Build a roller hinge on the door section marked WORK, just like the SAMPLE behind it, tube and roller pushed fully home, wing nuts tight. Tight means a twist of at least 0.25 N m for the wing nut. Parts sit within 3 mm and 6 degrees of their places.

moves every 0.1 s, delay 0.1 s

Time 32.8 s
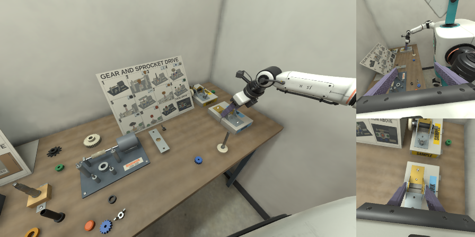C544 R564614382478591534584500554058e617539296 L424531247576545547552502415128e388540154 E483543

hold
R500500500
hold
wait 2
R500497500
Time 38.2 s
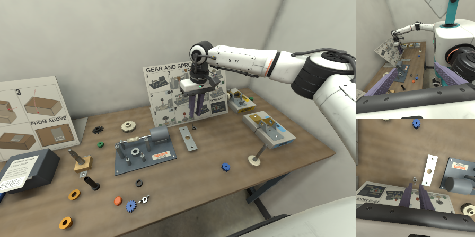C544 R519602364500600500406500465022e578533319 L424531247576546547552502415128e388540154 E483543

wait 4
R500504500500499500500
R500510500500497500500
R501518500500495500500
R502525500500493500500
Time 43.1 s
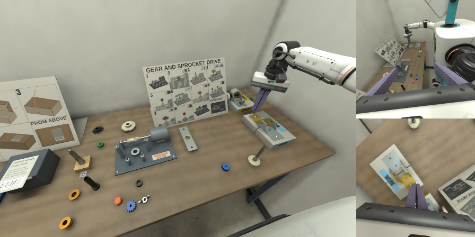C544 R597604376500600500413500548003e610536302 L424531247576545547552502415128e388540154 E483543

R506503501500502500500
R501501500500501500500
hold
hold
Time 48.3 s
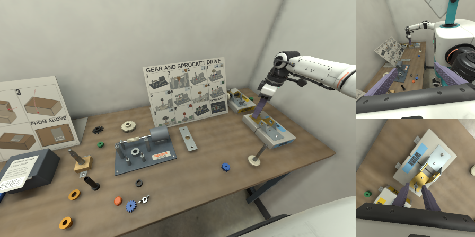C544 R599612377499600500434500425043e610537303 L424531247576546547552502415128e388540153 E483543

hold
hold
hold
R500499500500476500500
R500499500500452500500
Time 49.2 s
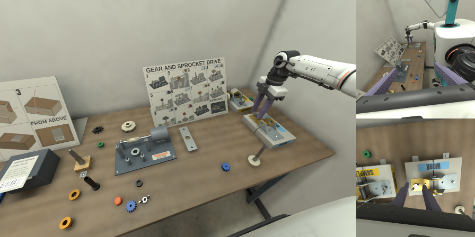C544 R599611377500600500537500407046e610537303 L424531247576545547552502415128e389540153 E483543

R500500500500445500500
R500500500500445500500
R500499500500445500500
R500499500500445500500
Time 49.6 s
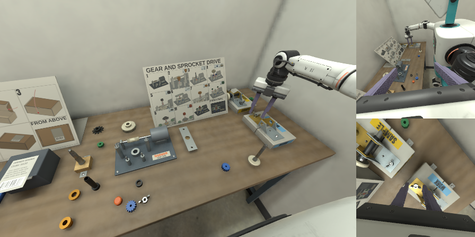C544 R599611377500600500590500457046e609538303 L424531247576546547552502415128e389540153 E483543

R501499500500445500500
R501500500500445500500e500497500 Le500500499
R500500500500445501500
R499500501500445501500
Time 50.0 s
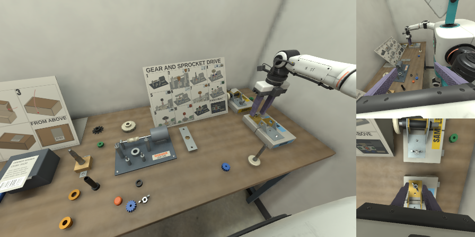C544 R599611377500600500592500540046e610537303 L424530247576546547552502415128e389539153 E483543

R500500500500446500500
R500500500500445500500
R500500500500445500500
R500500500500445500500
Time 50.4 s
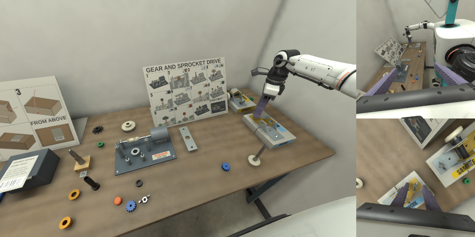C544 R599611377500600500531500595046e610538303 L424530247576545547552502415128e389539153 E483543

R500500500500445500500
R500500500500445500500
R500500500500445500500e500498501
R501500500499449500460 Le499503501
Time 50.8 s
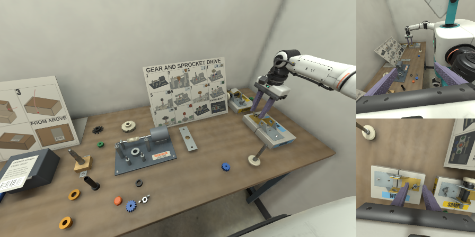C544 R599611377500600501448500586046e610538302 L424531247576545547552502415128e389540153 E483543

R500500500500468500460
R499500500500487500460
R500500500500496500460
R500500501500499500490
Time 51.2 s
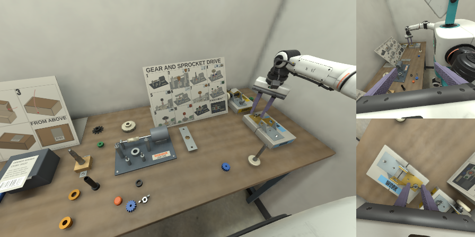C544 R599611377500600500425500566036e610538303 L424530247576545547552502415128e388540154 E483543

R500500501500500500490
R500500501500501500490
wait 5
R500500501500524500500
R500500501500547500500
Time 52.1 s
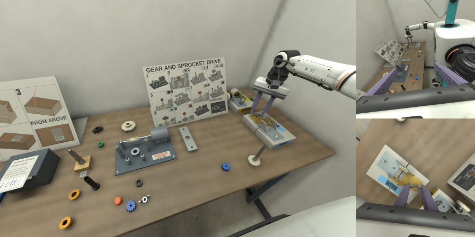C544 R599611377500600500435500576036e610538303 L424531247576545547552502415128e388540154 E483543

R500500501500555499500e500497501
R500500501500556499500
R500500501500556500500
R500500501500556500500
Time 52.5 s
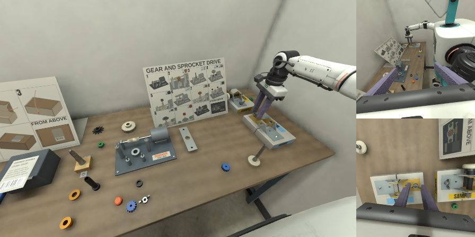C544 R599612377500600500514500599036e610538303 L424531247576545547552502415128e388540154 E483543

R500500501500556500500
R500500501500556500500
R500500501500556499500e499497501 Le500500499
R500500501500556499500
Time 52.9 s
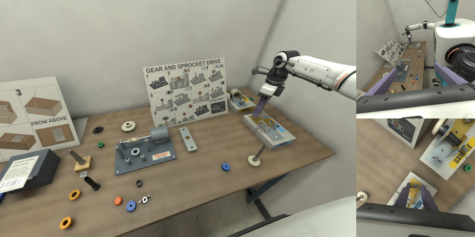C544 R599611377500600499584500555036e609538303 L424531247576546547552502415128e388540153 E483543

R500500501500556500500
R500500501501555500500
R500500501501555499500
R500500501500555499500
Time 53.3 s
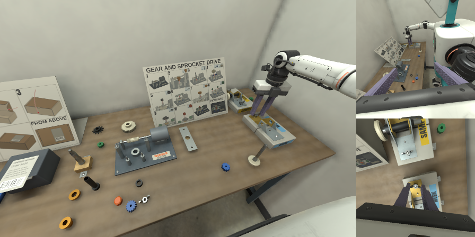C544 R599611377500600500596500472036e609538303 L424531247576546547552502415128e388540154 E483543

R500500501500555499500
R500500501500555499500e500496500 Le500500499
R500500501500555499500
R500500501500555499500
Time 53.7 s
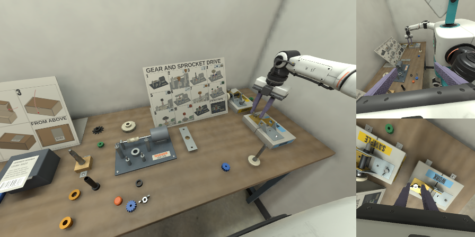C544 R599612377499600500543500409036e610537303 L424531247576545547552502415128e389540154 E483543

R500500501500555500500
R500500501500555500500
R500500501500555500500
R500500501500551500510
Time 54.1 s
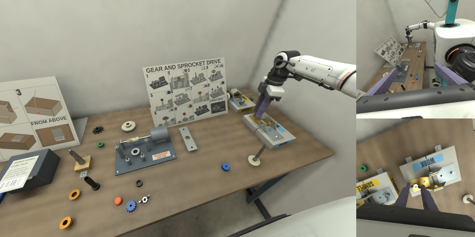C544 R599612377499600500460500408036e610537303 L424531247576545547552502415128e389540153 E483543

R500500501500533500500
R500500501500514500500
hold
hold
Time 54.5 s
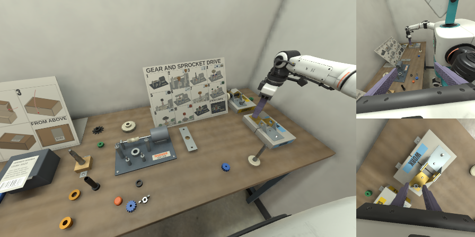C544 R599612377500600501434500425046e610537303 L424531247576545547552502415128e389540153 E483543

hold
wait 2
R500500499500476500500
R500500499500453500500e499498500
R500500500500446500500
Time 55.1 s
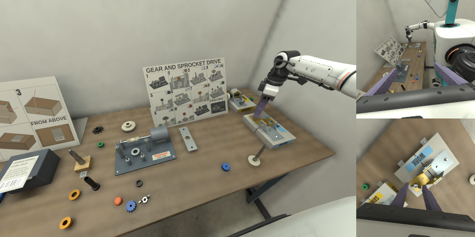C544 R599612377500600500464500407046e610537303 L424531247576546547552502415128e388540153 E483543

R500500501500445500500
R500500500500445500500
R500500500500445500500
R500500500500445500500
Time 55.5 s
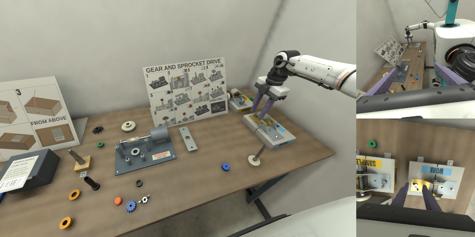C544 R599612377500600500547500412046e610537303 L424531247576546547552502415128e388540153 E483543

R500500500500445500500
R500500500500445500500
R500500500500445500500e499497500 Le500499500
R500500500500445500500
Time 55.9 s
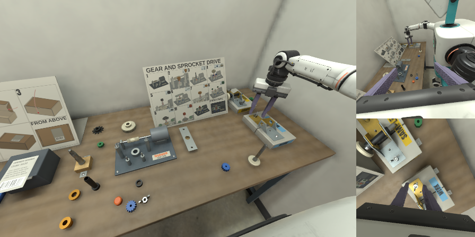C544 R599612377500600499597500477046e609537303 L424531247576546547552502415128e388540153 E483543

R500499501500445501500
R500500500500445500500
R500500500500445500500
R500500500500445500500
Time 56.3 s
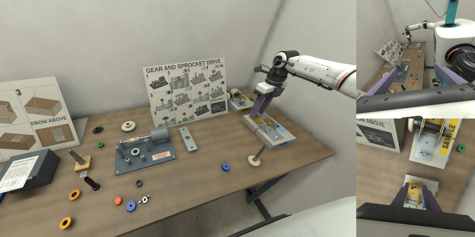C544 R599612377500600500575500566046e610538303 L424531247576545547552502415128e389540153 E483543

R500500500500445500500
R500500500500445500500
R500500500499446500500
R500500500499446500500
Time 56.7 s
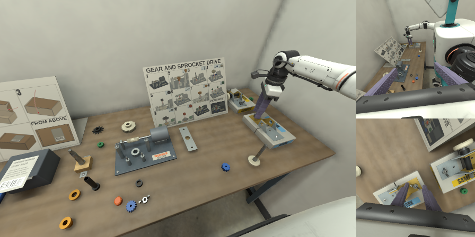C544 R599612377501600500510500599046e610538303 L424531247576546547552502415128e389540153 E483543

R500501500500445501500e500498500 Le500500499
R500500500500445501500 Le499503501
R500499500500449500460
R500500500500467500460
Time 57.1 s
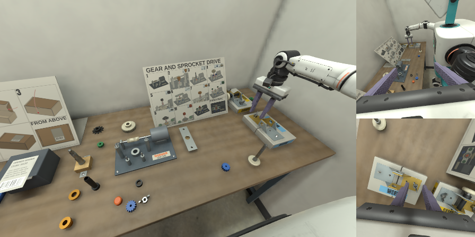C544 R599611377500600500434500575046e610538303 L424531247576545547552502415128e388540154 E483543

R500501500500486500460
hold
R500500500500500500470
hold
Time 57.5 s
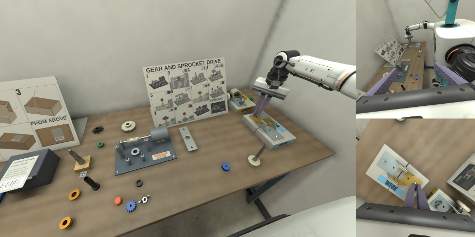C544 R599612377500600500425500566003e610538303 L424531247576545547552502415128e388540154 E483543

hold
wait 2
R500500500500523500500
R500500500500547500500
R500500500500554500500
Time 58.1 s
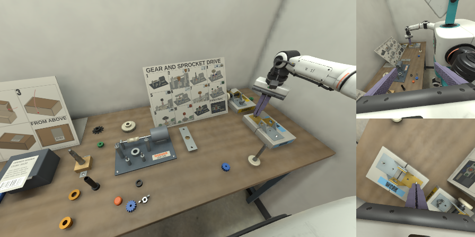C544 R599612377500600500444500583003e610538303 L424531247576546547552502415128e388540154 E483543

R499500501500555500500
R499500501500555500500
R499500501500555500500e500497501
R500500501500555499500
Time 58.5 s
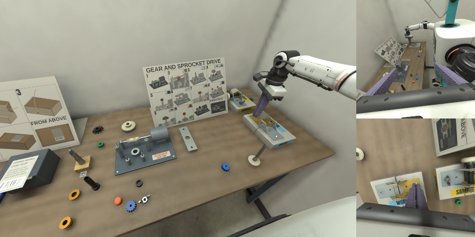C544 R599612377500600500525500597003e610538303 L424531247576545547552502415128e388540154 E483543

R500500501500555499500
R500500501500555499500
R500500501500555499500
R500500501500555499500
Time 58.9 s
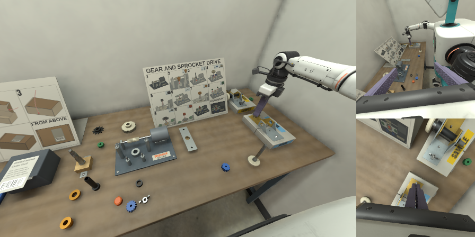C544 R599612377500600500594500535003e610538303 L424531247576545547552502415128e388540154 E483543

R500500501500555499500
R500500501500555500500e499497501 Le500500499
R500500501500555500500
R500500501500555499500
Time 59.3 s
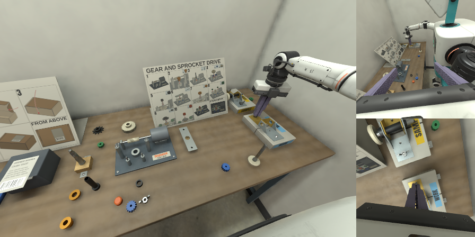C544 R599612377499600500593500463003e610537303 L424531247576546547552502415128e389540154 E483543

R500500501500555499500
R500500501500555500500
R500500501500555500500
R500500501500555500500
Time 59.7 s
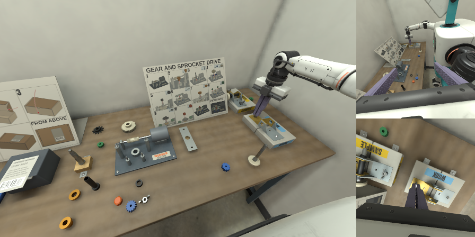C544 R599612377499600500523500403003e610538303 L424531247576545547552502415128e388540153 E483543

R500500501500555500500
R500500501500555499500e500496500 Le499500500
R500500501500552500540
R500500501500533500540
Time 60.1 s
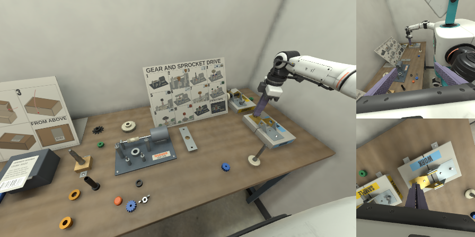C544 R599612377499600500444500417003e610536303 L424531247576546547552502415128e388540154 E483543

R500500500500513499540
R500500500500504500540
R501500500500501500526
hold
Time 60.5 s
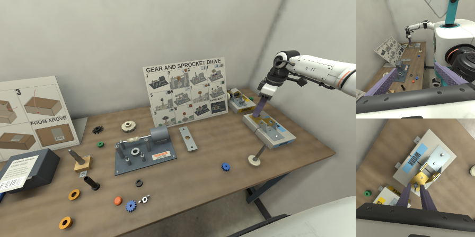C544 R599612377499600500434500425043e610536303 L424530247576546547552502415128e388540153 E483543

hold
hold
hold
hold
R500500500500476500500
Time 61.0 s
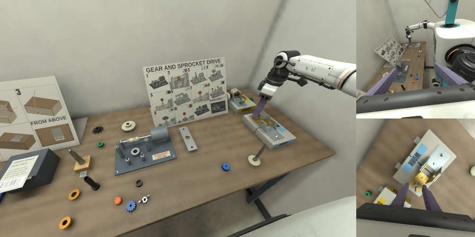C544 R599612377500600500434500425046e610536303 L424530247576546547552502415128e388540153 E483543

R500500500500452500500
R500500500500446500500
R500500500500445500500
R500500500500445500500
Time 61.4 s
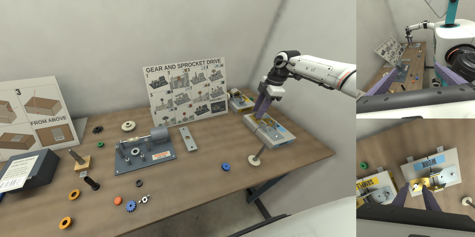C544 R599611377499600500517500401046e610537303 L424530247576545547552502415128e388540153 E483543

R500500500500445500500
R500500500500445500500
R500500500500445500500e499498501
R500500500500445500500 Le499503501
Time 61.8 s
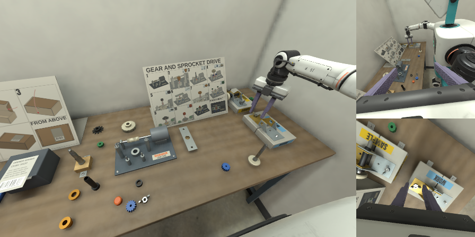C544 R599612377500600500585500448046e609538303 L424531247576545547552502415128e389540153 E483543

R500500500500445500500
R500500500500445500500
R500500500500445500500
R500500500500445500500e501498500
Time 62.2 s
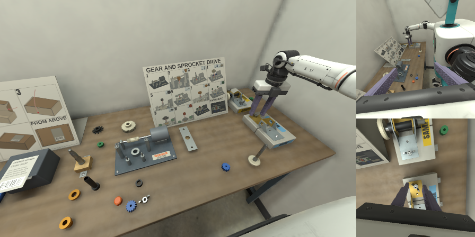C544 R599612377500600500598500520046e609538303 L424531247576545547552502415128e388541154 E483543

R500500500500445501500
R500500500500446501500
R500501500500446500500
R500500500500445500500
